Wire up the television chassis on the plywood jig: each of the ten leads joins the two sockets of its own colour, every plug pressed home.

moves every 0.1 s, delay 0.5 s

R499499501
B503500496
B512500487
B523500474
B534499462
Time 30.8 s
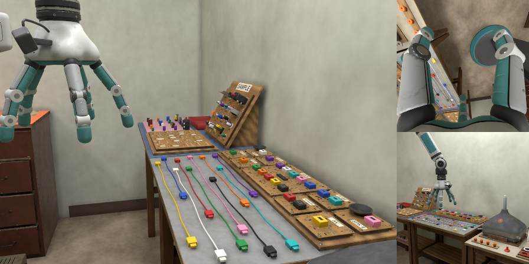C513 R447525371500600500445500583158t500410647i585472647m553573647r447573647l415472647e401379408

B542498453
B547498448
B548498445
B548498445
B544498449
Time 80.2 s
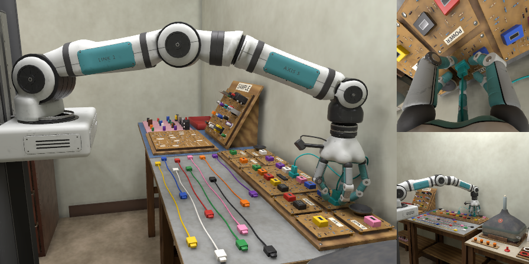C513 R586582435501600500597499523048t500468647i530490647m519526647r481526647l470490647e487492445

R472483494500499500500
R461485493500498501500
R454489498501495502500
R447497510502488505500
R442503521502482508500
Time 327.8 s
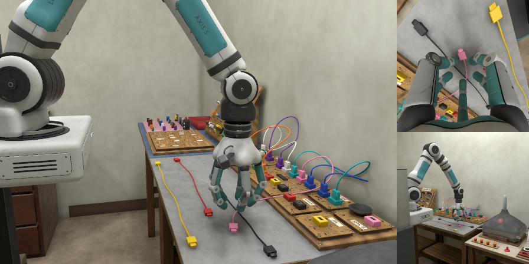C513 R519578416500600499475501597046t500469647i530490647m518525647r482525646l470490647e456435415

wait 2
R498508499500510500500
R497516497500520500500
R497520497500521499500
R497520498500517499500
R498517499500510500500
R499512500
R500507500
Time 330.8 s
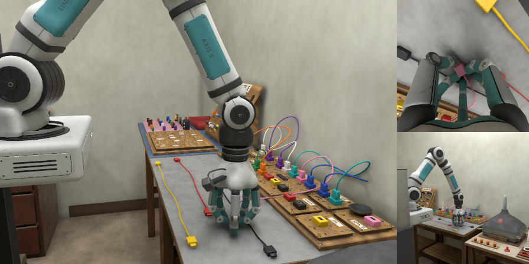C513 R519587418500600499507501600046t500469647i514499641m518525647r482525646l485499641e463440416

Rt500511500m494492500r506492501
Rt500517500m494492501
Rt500527489m488484490r512484490
Rt500515499m488484490r512484490
Rt500529485i483498490m488484489r512484489l517498490
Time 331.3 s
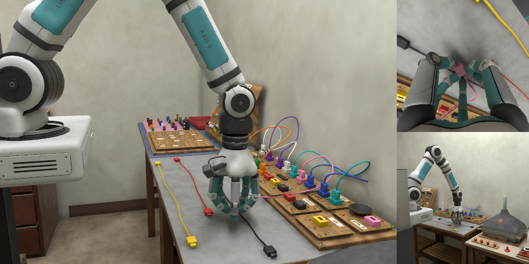C513 R519585420500600499506501600045t500469647i514499641m518525647r482525646l485499641e461439417

Rt500530478m490485487r510485487
Rt500534468m491485487r509485487
Rm492484487r508484487
Rt500531470
Rr508482487
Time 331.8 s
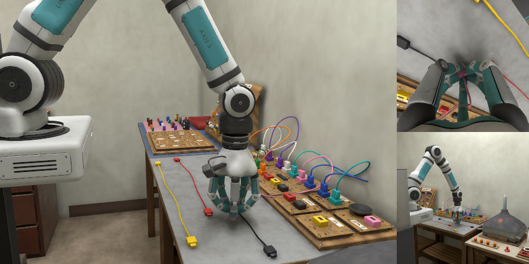C513 R519585420500600499506501600008t500489646i514499641m506510641r494510641l485499641e461439417

Rm492482487
hold
hold
hold
hold
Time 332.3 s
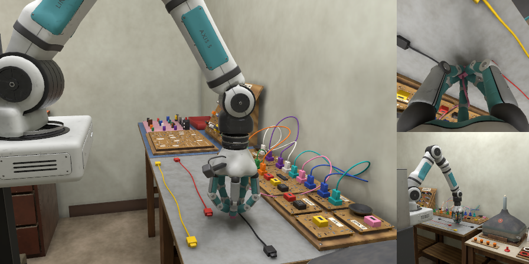C513 R519585420500600499506501600008t500491644i514500640m506511641r494511641l485500640e461439417

hold
R499491499
R502481499500501500500
R512469498501508500500
R526463496501516499500
R543471493501523499500
R555485492501529500500
R561494491501533500500
R562498491500535499500
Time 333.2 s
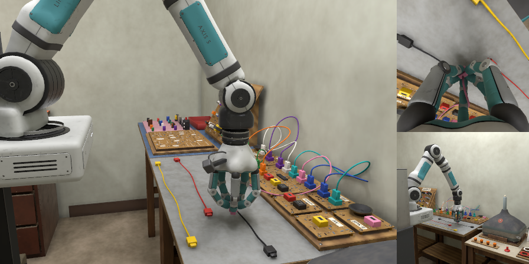C513 R521577420500600499512501599007t500491644i514500640m506511641r494511641l485500640e457436416

R561499492500535499500
R560499492501535499500
R559499491501533498500
R557499491500529498500
R551501493500522498500
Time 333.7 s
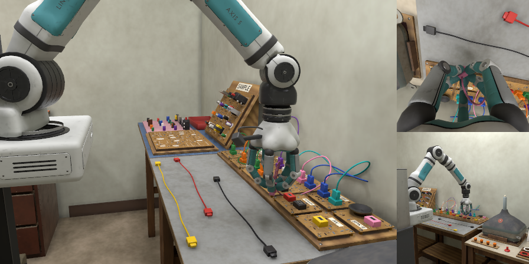C513 R551569415500600500563500578007t500491644i514500640m506511641r494511641l485500640e469445414

R545504495500515498500
R538506495500510499500
R524509496500505499500
R512510498
R504505499
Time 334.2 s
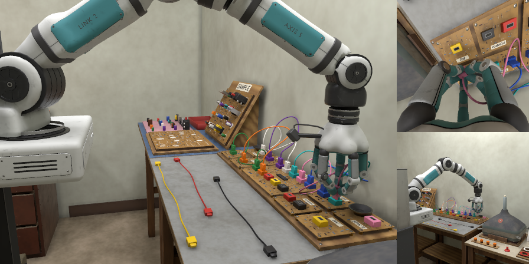C513 R580569411501600501594499535007t500491644i514500640m506511641r494511641l485500640e487467412

hold
hold
hold
hold
R499503500500501500500
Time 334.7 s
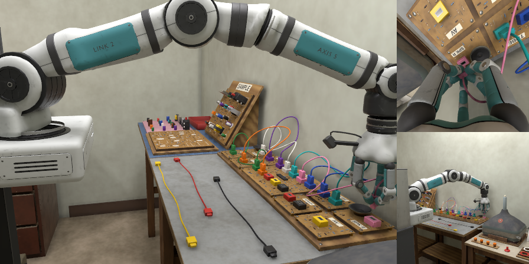C513 R594574409502600500597498523007t500491644i514500640m506511641r494511641l485500640e495483411

R499508500500502500500
R500509500
R500507500
R499506500
R499505500
R499504500
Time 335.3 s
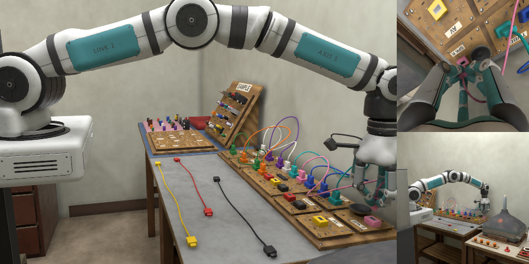C513 R594576409502600500598498522007t500491644i514500640m506511641r494511641l485500640e495484411

R499503500
hold
hold
Rt500518487i499495502m499495499r501495499l501495502
Rt500514490i484501491m492486490r508485490l517500491
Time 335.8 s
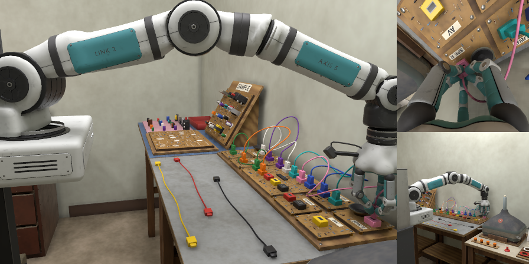C513 R594580409502600500598498521007t500491644i514500640m506511641r494511641l485500640e496486411

R499502500t500525479i469505476m483474474r517473474l532504475
Rt500530473i464507467m480469466r520469465l537506467
Ri465507468r520471467
R498504500m481471468
R498505500
R498507500
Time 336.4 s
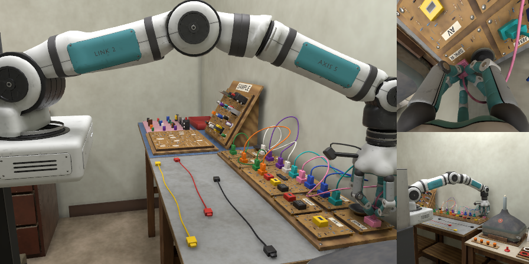C513 R594580409502600500598498521007t500489644i514500641m506510641r494510641l485499641e496486412

R498510500
R498511499
R498513499
R498515499
R498514500
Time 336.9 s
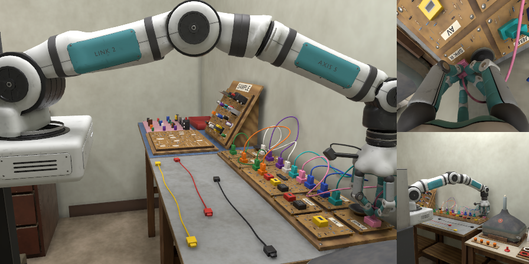C513 R595580409503600500598497521006t500490644i514500641m505510641r495510641l486499641e496487412

R498516500
R498518500
R498521500
R498523499
R498525499
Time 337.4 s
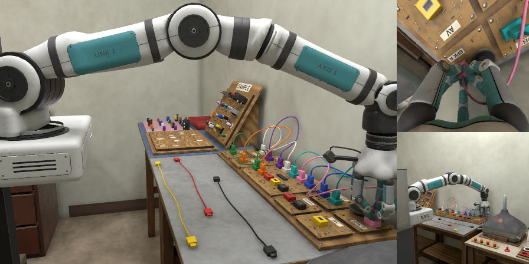C513 R595582409503600500598497521006t500489644i514500640m505510640r495510641l486499641e496488412

R498527499
R498528500
R502502499500500500500
hold
hold
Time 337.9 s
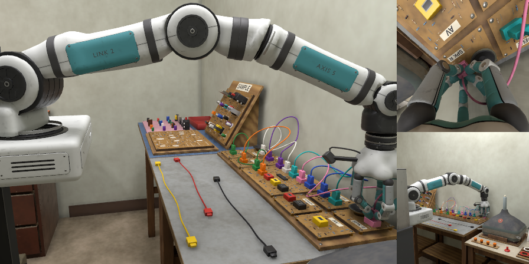C513 R595582409504600500598496521006t500489644i514500640m505510640r495510640l486499641e496488411

hold
hold
hold
R500499499500500500500
hold
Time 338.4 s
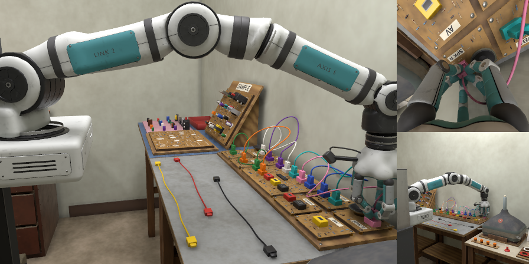C513 R595582409503600500598497521006t500489644i514499641m505509640r495509641l486499641e496487411

hold
hold
R499499499
hold
hold
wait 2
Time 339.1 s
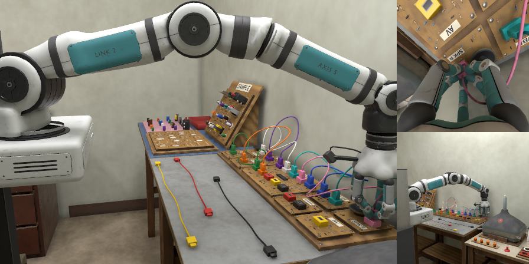C513 R595582409503600500598497521006t500489644i514500641m505509640r495509641l486499641e496487412

R499499500
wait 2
Ri465508468
Rt500525480i470506476m484476476r516476475l530505476
Rt500506493i489500493m496492493r504492493l512500493
Rt500486501i510494504m509510504r491510504l491494504
Rt500481503i515492506m513516506r487516506l485492506
Rt500480504i517491507m514517507r486517507l483492506
Rt500490502i511494503m508511504r492510503l489495503
Ri506497502m504506502r498503501l496498501
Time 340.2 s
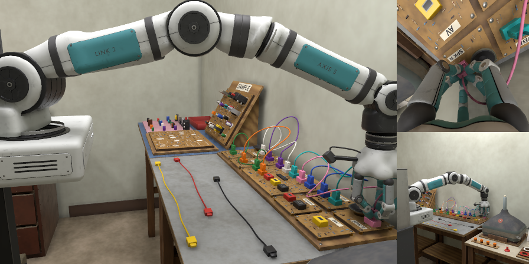C513 R595582409503600500598497521006t500489644i514500641m505510640r495509641l486499641e496486412

Rt500501500i504498501
Rl501501500
Rt500501500
R500501500i504498502
R501503500
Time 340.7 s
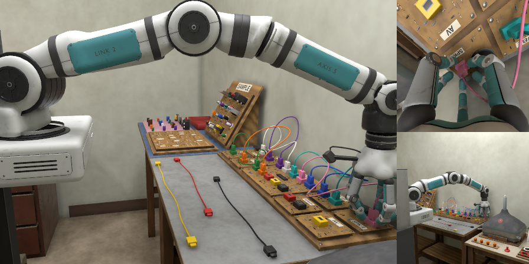C513 R595582409503600500598497521047t500468647i528491646m519525647r481525647l470490647e496486411

R501503499
R500502499m499500500
R500500500
R500497500m499499500
R499492500i504501502
R499486500
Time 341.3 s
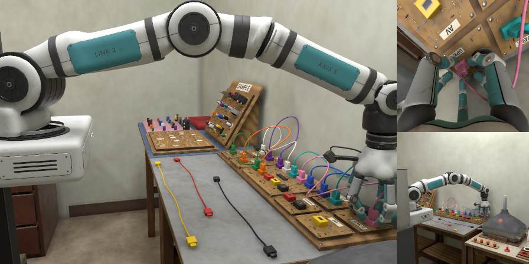C513 R595582409503600501598497521047t500469647i528489646m519526647r482525647l471491647e496487411

R494481498i499501500
R488479497i497501499m500501499
R477480494
R465482491500501500500
R455484490500503500500
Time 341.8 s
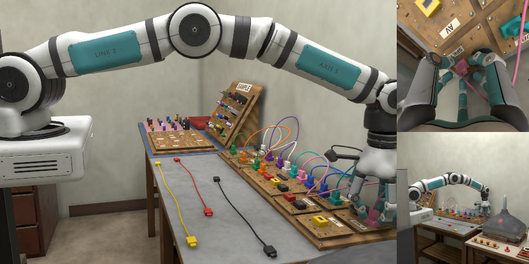C513 R595580409503600500598497521045t500469647i532490648m518525647r482525647l471491647e496486411

R447491491500507500500
R443497495500511501500m500500501
R443500510500513501500
R447501528500514501500
R455502543500516502500
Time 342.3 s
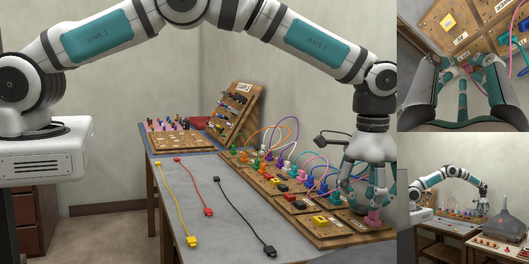C513 R580570405504600500598496519045t500469647i529491647m518525646r482525647l471491647e485464410

R462502550500517502500
R466502553501516501500
R466502554501517501500
R466502553501518501500
R467502553501518501500
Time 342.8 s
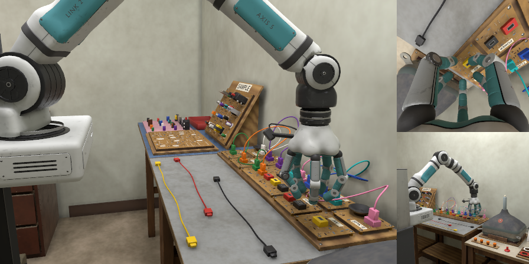C513 R554570413504600499600496497045t500469647i529491647m518525647r482525647l471491647e469445415

R467502553501518501500
R467502553501518501500
R467501553501518501500
R467501553501518501500
R467502553501518501500
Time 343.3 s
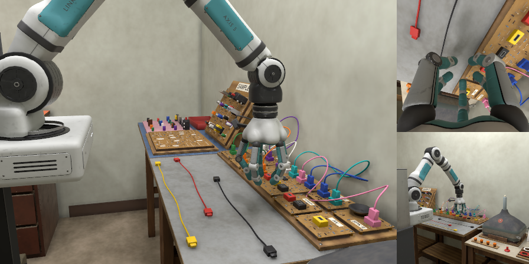C513 R536571443502600499594498465045t500469647i529491647m518525647r482525647l471491647e460439427

R467502553501518500500
R467502553502517500500
R467502553502516500500
R467502552501516501500
R467501553501516501500
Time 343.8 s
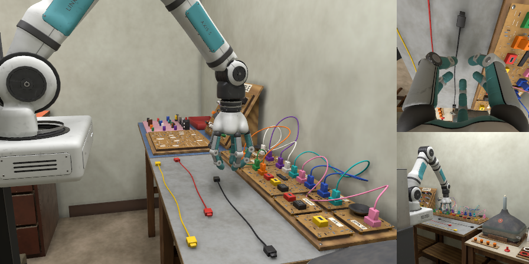C513 R516573476500600499574499433045t500469647i529491647m518525647r482524647l471491647e454438439

R467502553502515500500
R467502552502513500500
R467502551501509501500
R469503549501505501500
R478507536501502500500
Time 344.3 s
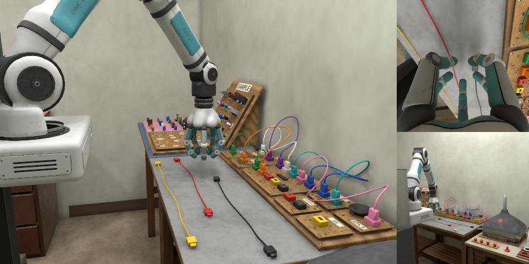C513 R498574506500600500550500413045t500469647i529491647m518525647r482524647l471491647e448441453

R487509521
R494506508
hold
hold
hold
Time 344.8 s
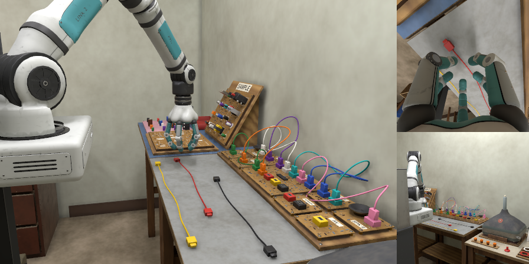C513 R483577533500600501536501407045t500469647i529491647m518525647r482524647l471491647e443448466

hold
hold
hold
hold
hold
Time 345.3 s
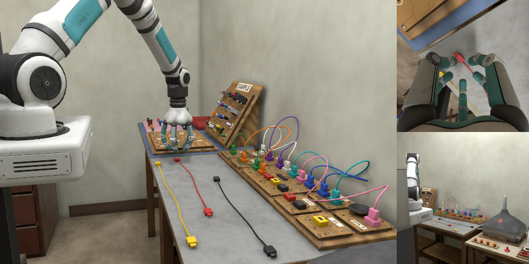C513 R481579536500600501537501407045t500469647i529491647m518525647r482524647l471491647e442449468

R499506499500499500500
R498513499500498500500
R498517500500498500500
R499516500
R499514499500499500500
R499511499
R499508499
R499504499
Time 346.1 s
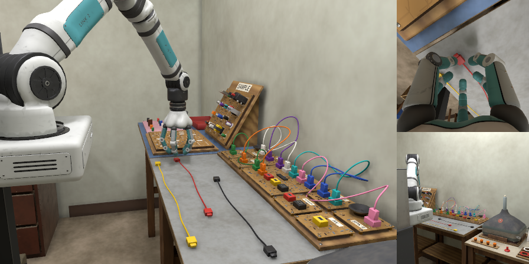C513 R481584536499600501538501408045t500469647i529491647m518525647r482524647l471491647e444452470

hold
hold
hold
Ri491503501l509503501
Ri483505494l516505495
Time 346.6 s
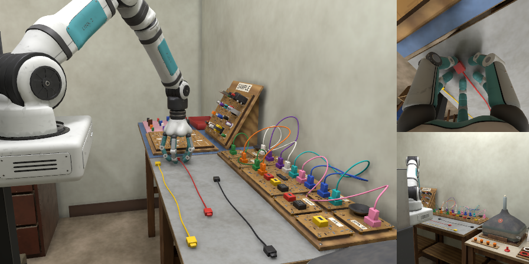C513 R481590536499600501539501408045t500469647i529491647m518525647r482524647l471491647e445455473

Ri481506491l519506491
Ri481506490l519506490
Ri482506488l518505488
Ri482504488l518504488
Rl518502488
Ri483501488l518500488
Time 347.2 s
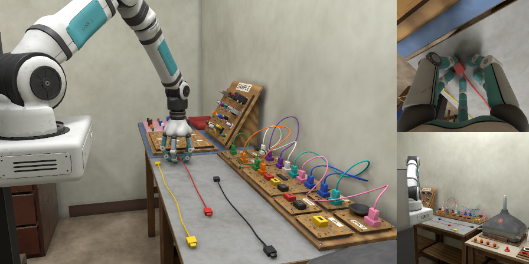C513 R481590536499600501539501408045t500469647i516495643m518525647r482524647l483495644e445455473

hold
hold
R503489491
R506480484
R505484488
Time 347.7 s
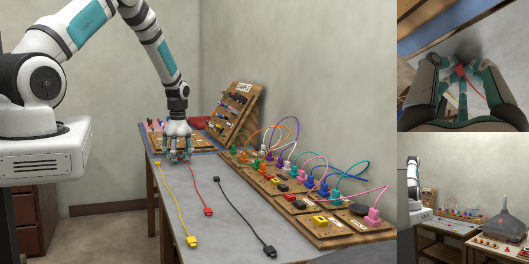C513 R481590536499600501539501408045t500469647i514499642m518525647r482524647l485499642e445455473

hold
R499500499
R499499499
hold
Rt500510500m494491500r506492500
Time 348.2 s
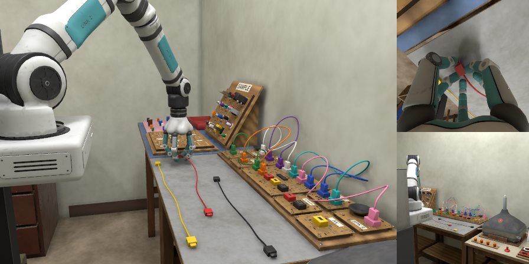C513 R482585532500600501539501408045t500469647i514498641m518525647r482524647l485498641e445451469

Rt500518500r507491500
Rt500527490m488483491r512484491
Rt500530484m488484490r512484490
Rt500529481i483498490m488484489r511484489l518497490
Rt500517489i482499488m490484487r510484487l518499488
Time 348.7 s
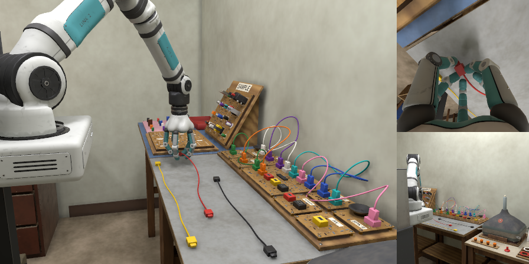C513 R482585532499600501539501408045t500470647i514498641m518525647r482524647l485498641e445451469

Rt500515490i481499488m491484487r509484487l519500488
hold
Rt500515490l519501487
hold
hold
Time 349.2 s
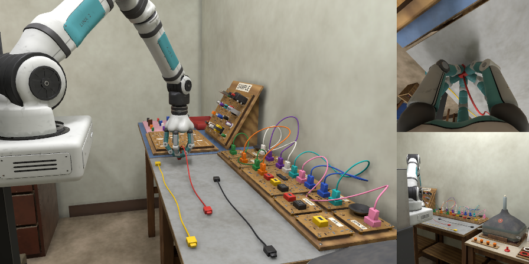C513 R483585532499600501539501408010t500490643i514500640m507512643r493512643l485499641e445451469

hold
hold
hold
hold
R500490499t500507496i492498498m495492496r504493496l508499498
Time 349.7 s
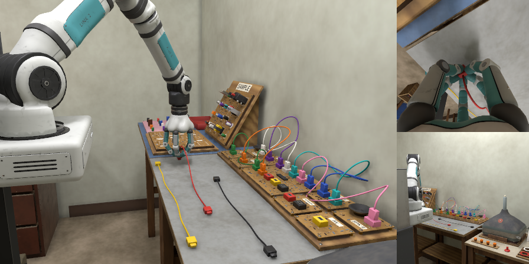C513 R483585532499600501539501408009t500489644i514499640m507511641r493511641l486499640e445451469

R501480497500499500500t500520485i476504484m485479481r514479482l524504484
R509468490500494499500t500530474i465508468m479469465r521470466l536507468
R518462480499487499500m479470465l536508467
R530470468498480499500m480471467r520472468
R540484458497474499500
R544494454497470498500
R544498454498468497500m481471467
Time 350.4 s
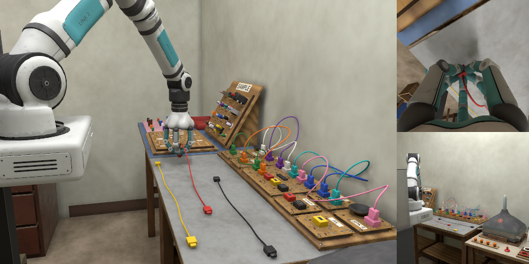C513 R483579531500600501541501409007t500488644i514499641m506510641r494509641l485498641e443447465

R544500454498467497500
R544499453498467496500
R544499454498467496500
R545499455499468496500i465507467
R549499459500470496500
